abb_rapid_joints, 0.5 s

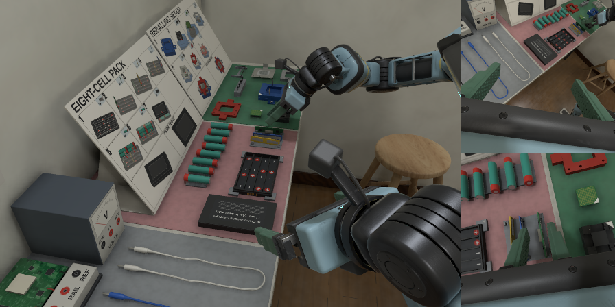R joints 76 46 -41 120 -144 91 49, 574 -258 58, 61 -1 -79, -1 -100 1, 29. L joints 57 73 12 116 -67 80 -15, 460 350 272, 45 -67 -59, -79 -61 9, 110. Torso joints 320. Base. Camera 468 725 634, 18 -79 -58, -98 -21 -2
T_ROB_R: MoveAbsJ [76.2,45.7,-41.2,120.2,-143.5,91.1,49.2], vmax, fine, tool0;
T_ROB_R: g_MoveTo 28.7;
T_ROB_L: MoveAbsJ [56.5,72.7,12.2,115.7,-66.9,80.4,-15.2], vmax, fine, tool0;
T_ROB_L: g_MoveTo 110.0;
Set_torso [319.8];
Set_base [0.0,0.0,0.0];

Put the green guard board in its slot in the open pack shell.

T_ROB_R: MoveAbsJ [73.4,45.8,-42.2,118.4,-146.1,87.1,49.0], vmax, fine, tool0;
